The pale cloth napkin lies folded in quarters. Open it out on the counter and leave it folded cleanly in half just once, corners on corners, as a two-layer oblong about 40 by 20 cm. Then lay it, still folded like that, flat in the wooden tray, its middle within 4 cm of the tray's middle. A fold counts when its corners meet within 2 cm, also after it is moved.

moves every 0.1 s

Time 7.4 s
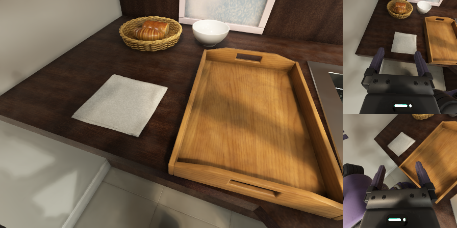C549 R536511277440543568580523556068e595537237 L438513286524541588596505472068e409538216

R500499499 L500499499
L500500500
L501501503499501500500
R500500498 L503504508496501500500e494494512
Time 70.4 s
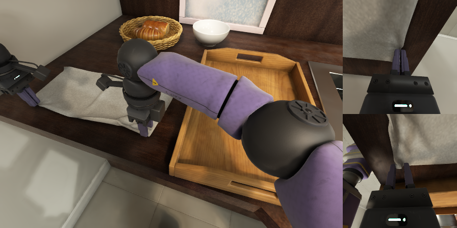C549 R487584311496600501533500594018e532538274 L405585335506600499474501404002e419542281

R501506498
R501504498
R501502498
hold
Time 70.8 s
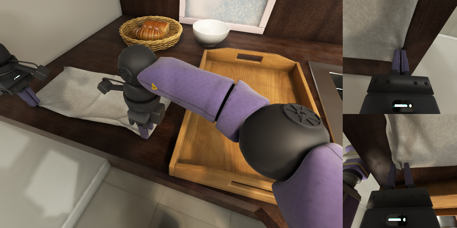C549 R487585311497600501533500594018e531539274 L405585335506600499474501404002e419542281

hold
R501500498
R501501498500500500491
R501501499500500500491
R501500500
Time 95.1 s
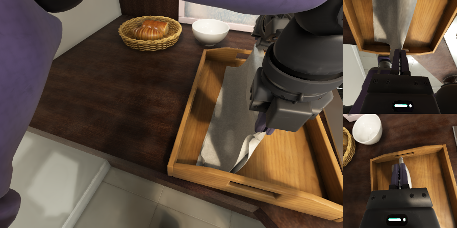C549 R563553365520559579595509469002e557527271 L538555289513599509595490470002e476502291

R522523489496500497500 L524522492498500492500
R520523490497500496500 L522523493498500492500
R519524491498500496500 L520524494498500493500
R517525491499500496500 L519525494498500494500
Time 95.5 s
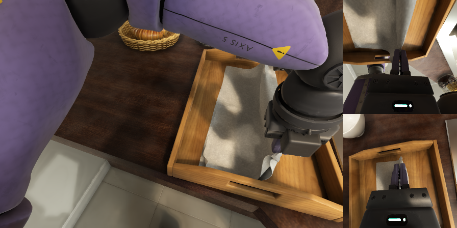C549 R573564363522561576595503469001e562532270 L548565286523597506593480471002e483508292

R516524491500500497500 L517525494499500494500
R515523491501500498500 L516524495499500495500e513514500
R512522491503500498500 L514522495
R511519492503500498500 L512519496500500498500
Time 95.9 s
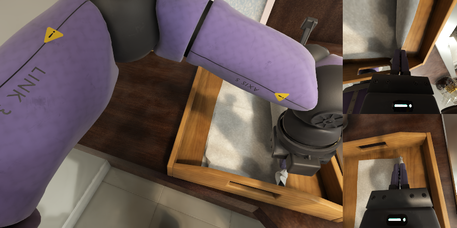C549 R580575361525559577595500469001e566538268 L556577284528596504592474471002e489514291

R509515493502500499500 L510517496500500498500
R505510494 L506512497
R502505494 L503506498
L501502498
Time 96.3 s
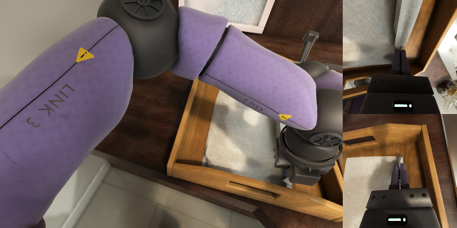C549 R584580360525558578595500469001e566541267 L559582283530595504592473471002e493518291

R498499495
hold
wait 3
L498499500
L496499500
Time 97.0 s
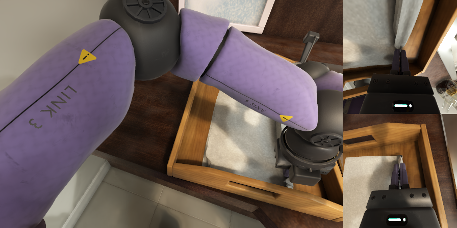C549 R584580360525558578595500469001e566541267 L559582283530595504592472471002e493518291

L496499500
hold
hold
hold
R495494496 L496494500
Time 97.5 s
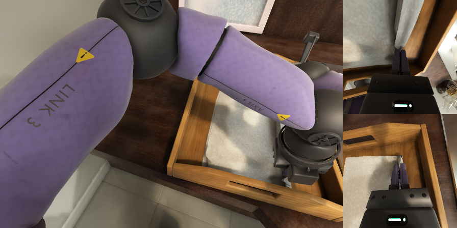C549 R584580360525558578595500469001e566541267 L559582284530595504592472471002e492518291

R492487497499500500500 L493488501500500501500
R489479498498500500500 L489480501501500502500
R486473499497500501500 L486473502501500503500
R482469499 L483469502501500504500
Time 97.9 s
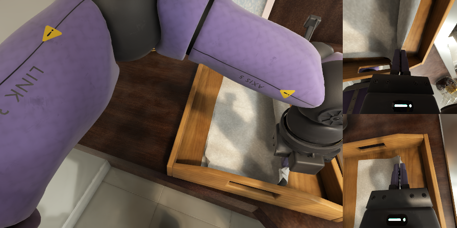C549 R580571361524560576595500469001e566537268 L554572285527596505593476471002e489513291

R480468500499500500500 L481468504501500505500
R478467502500500499500 L478468505502500506500
R474467503502500499500 L475468505502500506500
R473467503503500499500 L474468506502500506500
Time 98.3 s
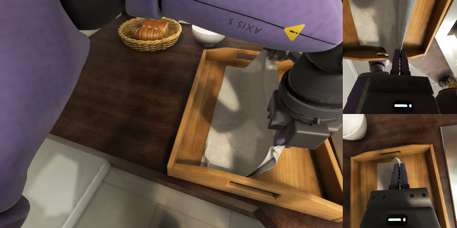C549 R570557363525559577595500469001e561529269 L545558287519598508594484470002e482505291

R474468503503500500500 L474469506502500507500
R473470503504500502500 L473471506502500507500
R472472503506500503500 L472473506502500507500
R472475502509501504500 L471475506502500507500
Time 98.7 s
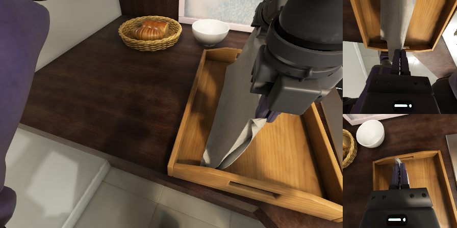C549 R559544366523555581595505469001e554524271 L533546290509599511595495469002e474499289

R471477502510501506500 L471477506502500507500
R472479503510500507500 L471479506502499507500
R472480503510500508500 L471481507502499507500
R475486502509501509500 L474486506502500507500
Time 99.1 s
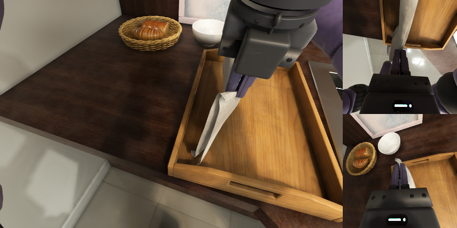C549 R548536369519545587593518470001e549521272 L523538293501599513595503470002e466495288

R478493501508501510500 L477491505502500506500
R480497501508500510500 L480496504502499505500
R482500500507500510500 L482499503501499504500
R486501499505500508500 L486500502501500504500
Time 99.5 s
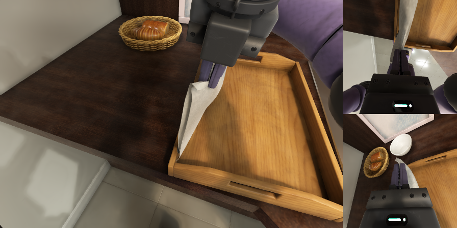C549 R538534371514537592588537472002e546522273 L513536296493599515595512470002e461495287

R492500498503500505500 L491500501
R497499497
R499500496501500501500
hold
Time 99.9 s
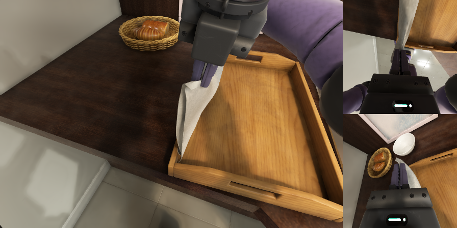C549 R536534372512536593587541473002e545523273 L511536296491598516595513470002e459495287

hold
hold
hold
hold
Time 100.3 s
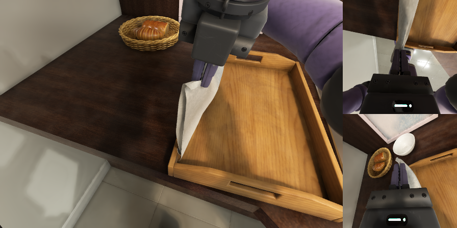C549 R536534372512536593587541473002e545523273 L511536296491598516595513470002e459495287

L502499497
hold
L501500498
hold
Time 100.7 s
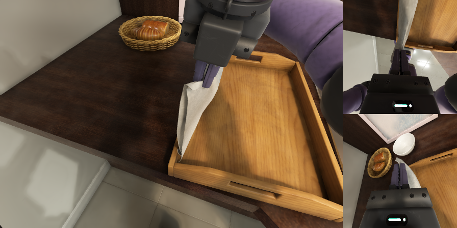C549 R536534372512536593587541473002e545523273 L512536296491598516595513470002e460495287

hold
hold
hold
hold
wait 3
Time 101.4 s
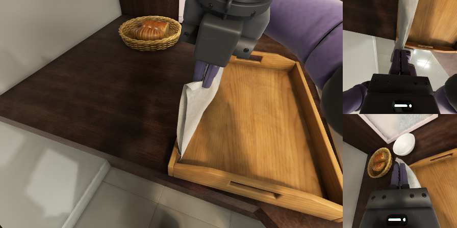C549 R536534372512536593587541473002e545523273 L512536296491598516595513470002e460495287

R501502495499500498500 L501503498
R502506495498500495500 L502507498
R504511495498500492500 L504511498
R507514494497500490500 L506514497e507503503
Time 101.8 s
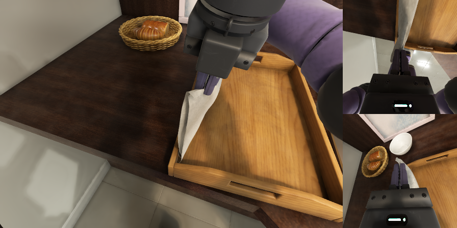C549 R537538372516537592591531472002e545524273 L513540296491598516595513470002e461496288

R511515493494500488500 L511515495500500499500
R515515491491499488500 L516515494499499497500
R519515490490499488500 L520516493499500496500
R522516490491499488500 L523516493499500495500
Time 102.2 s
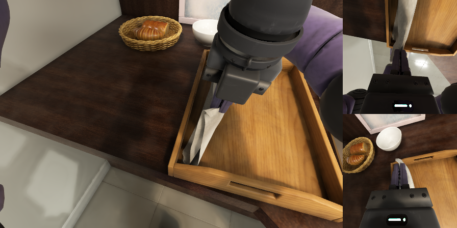C549 R543544370521544587595513470002e546525273 L519546294494599515595510470002e466497289

R525517490491500492500 L525517492498500494500
R525519489492500497500 L526517492498500492500
R526520489493499502500 L526518492498500491500
R526520489493499504500 L526520492497500491500
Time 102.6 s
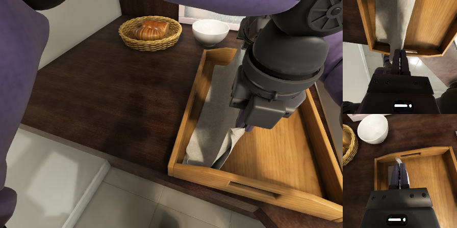C549 R556554367523555581595504470001e552528272 L531555291506599511595497470002e472501291

R526521489493500502500 L526521492497500491500
R524521489494500499500 L525521492498500491500
R523522489495500498500 L524521492498500491500
R522522489497500498500 L523522492497500492500
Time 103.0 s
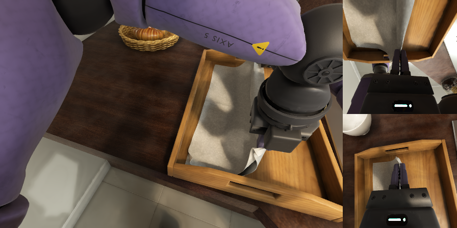C549 R567564364523561576595501470001e557532271 L543565288519598507594484471002e478507293

R521522489 L522522493498500492500
R520521490499500499500 L521521493498499493500
R519520490 L520521494498499494500
R518520490 L519521494499500495500
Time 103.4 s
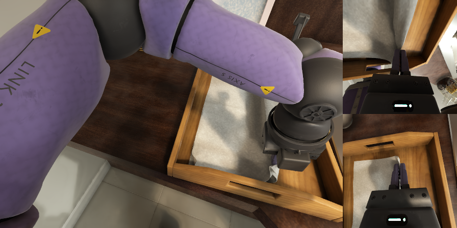C549 R576573362523562575596500470001e562537269 L552575285527596504593475472002e485514293

R516519490502500499500 L518519494500500496500
R515516490503500499500 L516516495
R511511492503500499500 L512512496
R506506493503500499500 L507508497500500499500
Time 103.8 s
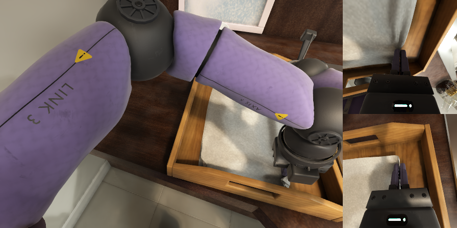C549 R583580360524559577596500470001e565541267 L559582283530595505592473472002e491519292

R501502494
L499500499
hold
hold
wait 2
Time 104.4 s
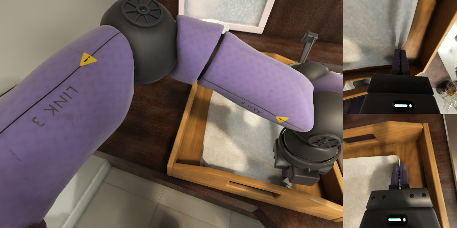C549 R583581359524558578596500470001e567542267 L559583283530595504592472472002e492520292

L498499500
L497499500
hold
hold
hold
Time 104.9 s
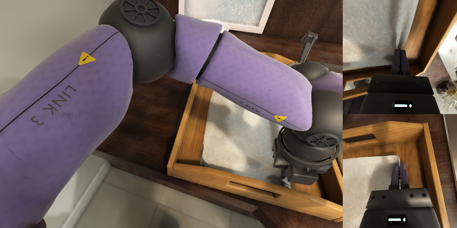C549 R583581360524558578596500470001e567542267 L559583284530595504592472472002e492520292

L500499499500500500510
L501498498500500500518
L502498498
L502498498500500500517
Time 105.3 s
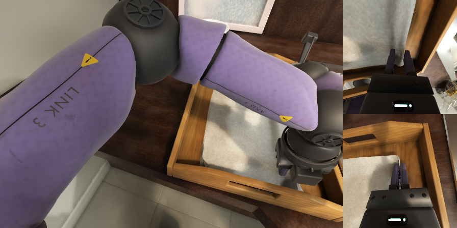C549 R583581360524558578596500470001e567542267 L560582283530595504592472472027e493520291

L501498498
L501498499500500499500
L499494499
L497488499500499498497
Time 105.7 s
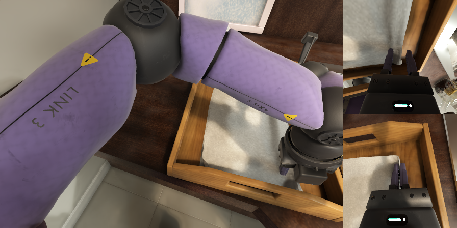C549 R583581360524558578596500470001e566542267 L561580283531595504592472472028e493520291

L495481500499498497500e493489501
L492478500e489488502
L484481502500499501491
L476487505500499505484
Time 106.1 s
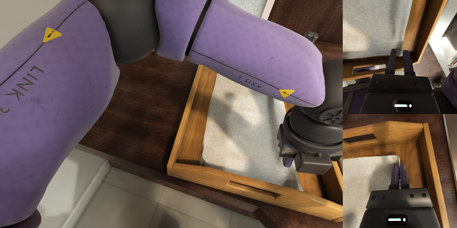C549 R583581359524558578596500471001e567541267 L556572284531595504592471474010e488514292

L470492506501500508500
L466496507502500509500
L465500506501500510500
L466504505501500511492
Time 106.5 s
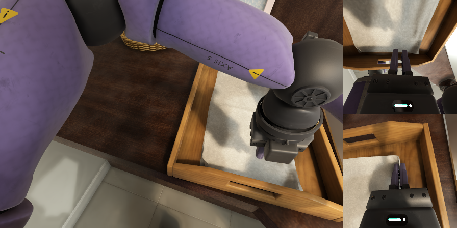C549 R583581359524558578596500471001e567542267 L544571287520598506595482474008e481510294

L468507504501500511500
L470509504501500511500
L475508503500500509500
L482505501500500506500
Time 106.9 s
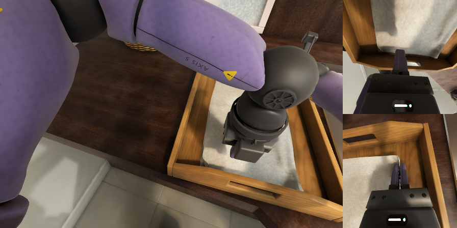C549 R583581359524558578596500471001e567541267 L531574289504600507596498474000e476510295

hold
L497500499
hold
hold
L498506498499500501500
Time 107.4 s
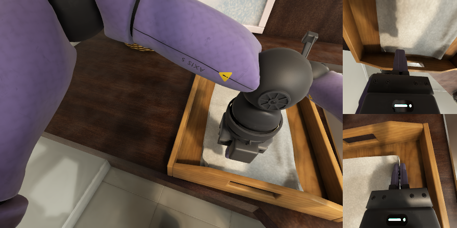C549 R583581359524558578596500470001e567542267 L529575289503600507596499474000e475510295

L496513497498500501500
L495517496497500501500
L494516496497500501500
L493512496
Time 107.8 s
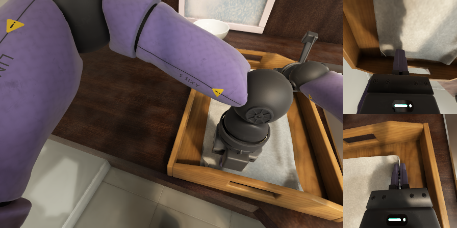C549 R583581359524558578596500470001e567541267 L528582288501600503596500474000e476514297

L491507497499500500500
L489503498
L488501498
L488500498
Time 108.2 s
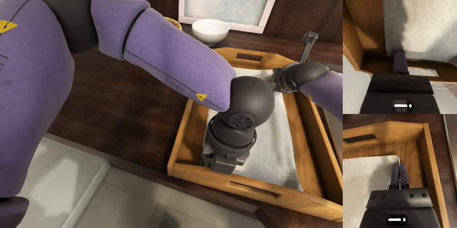C549 R583581359524558578596500471001e567541267 L523584287501600502596500473000e473514297

L488500498
L487499498
L488499498
L490500499e493497500
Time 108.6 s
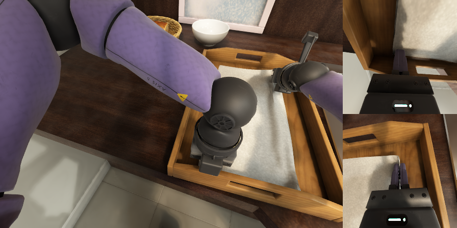C549 R583581359524558578596500470001e567542267 L518584287501600502596500474000e468514298

L492501499
L495502498
L498502499
hold
L499501499
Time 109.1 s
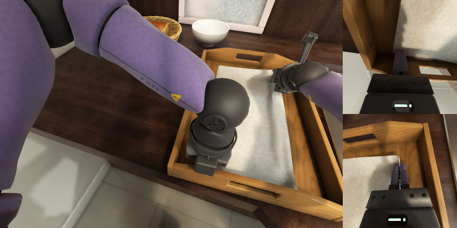C549 R583581360524558578596500470001e567542267 L517584287501600502596500474000e467513298

L499497500
L500492501501501500500
L505483503502500499500
L511477506503500499500
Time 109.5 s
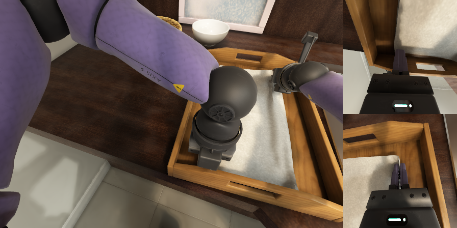C549 R583581359524558578596500470001e567542267 L519579289502600504596500473000e467511297

L512477506503500499500
L509480505503500499500
L505489503
hold
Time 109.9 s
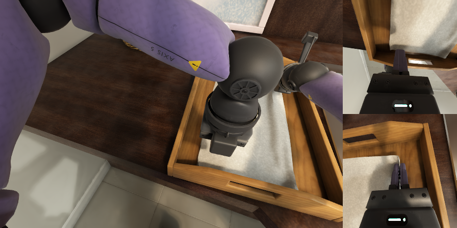C549 R583581359524558578596500470001e567542267 L522572291502600507596500473000e468508295

L499499499
hold
R498499496501500500510 L499499499500500500510
R499498496501500500508 L496496501501500500508
R500498495500500500514 L491492504502500499511
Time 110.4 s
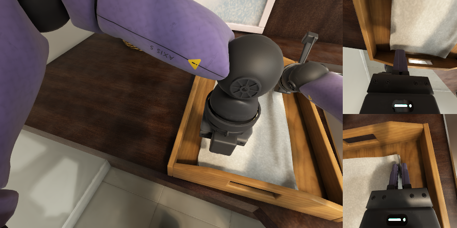C549 R583581360524557578596500471009e567542267 L522572291502600508596500473002e467507295

L484486508504500499500
R499498495500500499512 L478480511506500499510
R500497495 L474478513506500498500
R500496495500500500505 L470479514506501498506
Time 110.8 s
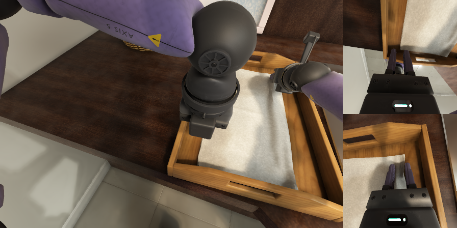C549 R584580359524557578596500471021e567542266 L513564296505599515596499473016e456504293

R499492495 L467482514507502498500
R498487495500500500504 L466485514507502499505
R498480495 L465487513506503499500
R498475494499500500500 L464487513506503499506e462509486
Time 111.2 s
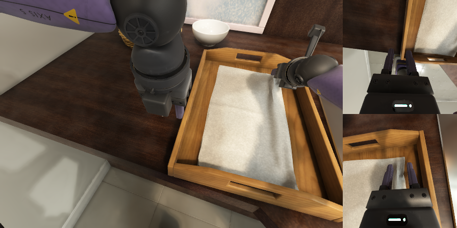C549 R585575359524558578596500471030e570539266 L499557303509597524595499469027e438505289

R495473490496500501500 L464487513506503499500e464511484
R492474486493499503505 L465487512506503498505e466515483
R491475482490499504500 L464489513506503498500
R490476480487499504500 L464490514506503499500
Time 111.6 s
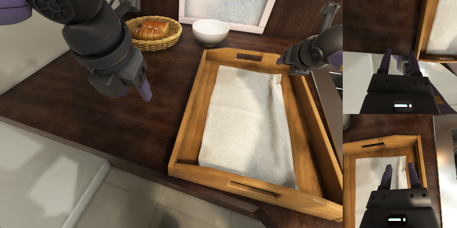C549 R583565356522564574596500471035e573530263 L485552308513594531594498465038e422512281

R490476478487499503500e498480500 L466492514506503499500
R489477477488499503503 L469494513506503499500
R490478473490499503500 L477496509504502500500
R491480470491500503500 L486497505502501500503
